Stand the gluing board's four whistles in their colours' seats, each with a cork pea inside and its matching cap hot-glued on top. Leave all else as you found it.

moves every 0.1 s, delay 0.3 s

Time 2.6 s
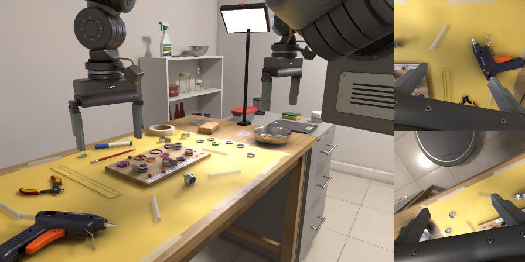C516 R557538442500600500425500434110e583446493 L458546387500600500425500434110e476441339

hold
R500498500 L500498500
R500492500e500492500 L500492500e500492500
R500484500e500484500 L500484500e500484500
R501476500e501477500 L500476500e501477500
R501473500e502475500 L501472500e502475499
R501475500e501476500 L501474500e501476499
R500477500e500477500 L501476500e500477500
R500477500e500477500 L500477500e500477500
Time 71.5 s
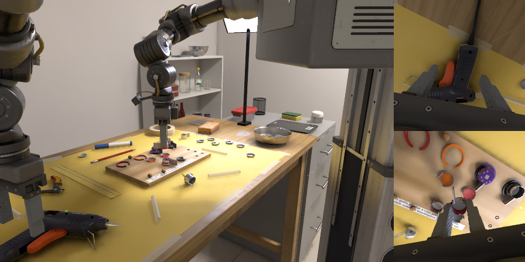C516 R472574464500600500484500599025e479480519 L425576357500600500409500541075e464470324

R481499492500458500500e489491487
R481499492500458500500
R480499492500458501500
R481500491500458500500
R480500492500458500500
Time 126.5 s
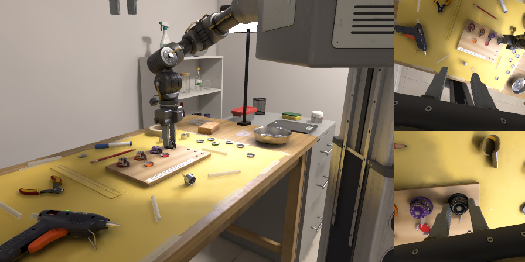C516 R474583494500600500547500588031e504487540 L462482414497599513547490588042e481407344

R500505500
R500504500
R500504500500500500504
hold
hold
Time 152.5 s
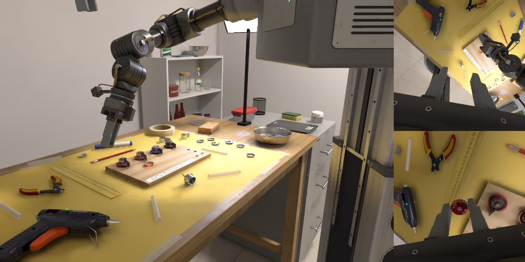C516 R438568439479594474502527596031e475483512 L448482401509599511496489599042e481406342

R503513500
hold
hold
hold
hold
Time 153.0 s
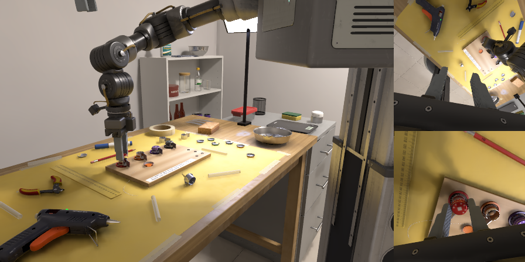C516 R443580451500600501505499600031e468485499 L447482401509599511496489599042e481406342

R500500499
R500500499
R500500498e498497498
hold
hold
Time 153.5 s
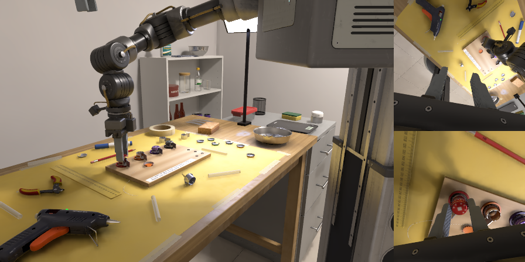C516 R443580451500600500505500600031e469485499 L448482401509599511496489599042e481406342

hold
hold
R500501501
R500503501
R500505501
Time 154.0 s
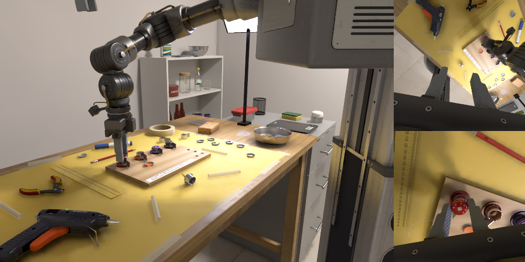C516 R443580450500600500505500600031e468484499 L448482400509599511496489599042e481407342

R500506500
R500504499
R500502499
hold
hold
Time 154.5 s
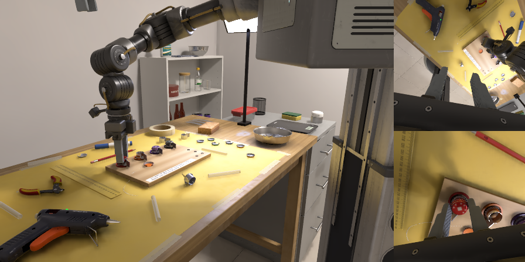C516 R443582451500600500505500600031e468485498 L448482401509599511496489599042e481407342

hold
R500502500
R500503500500500500492
R500504500
R500506500
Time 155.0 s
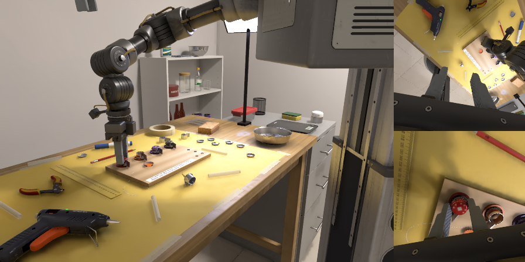C516 R443582451500600500505500600031e468486498 L448482401509599511496489599042e481407342

hold
R501506500500500500504
hold
hold
hold
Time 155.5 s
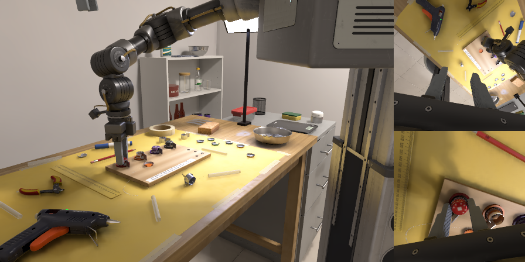C516 R443583451500600500506500600031e468486498 L448482400509599511496489599042e481406342

hold
hold
hold
hold
R501503500 L497507497499498500500
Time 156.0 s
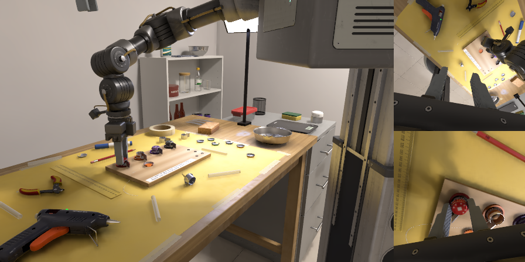C516 R443583451500600501506499600031e468486498 L448482400509599511496489599042e481407342

R501501500500500499511 L495515494499495500504
L492528488498491500500
R500500500 L490537483498487500508
R500495500 L489548478497484500500
R501489500 L487554475497481500505
